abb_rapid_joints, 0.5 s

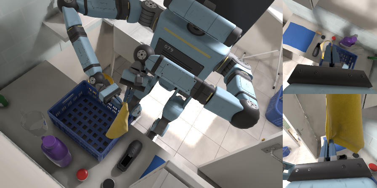R joints 98 46 -116 113 49 22 -145, 551 -68 1287, 17 98 -5, 98 -17 0, 2. L joints 113 9 -91 96 -111 100 -81, 593 -27 1461, 68 21 -71, 29 -96 -1, 2. Torso joints 489. Camera 935 116 2107, -52 -15 -84, -56 80 20
T_ROB_R: MoveAbsJ [98.1,45.8,-116.0,113.2,49.2,21.9,-145.0], vmax, fine, tool0;
T_ROB_R: g_MoveTo 1.9;
T_ROB_L: MoveAbsJ [113.5,9.5,-90.8,96.0,-110.9,100.2,-81.1], vmax, fine, tool0;
T_ROB_L: g_MoveTo 1.9;
Set_torso [488.6];

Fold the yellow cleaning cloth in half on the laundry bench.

T_ROB_R: g_MoveTo 0.4;
T_ROB_L: g_MoveTo 0.0;
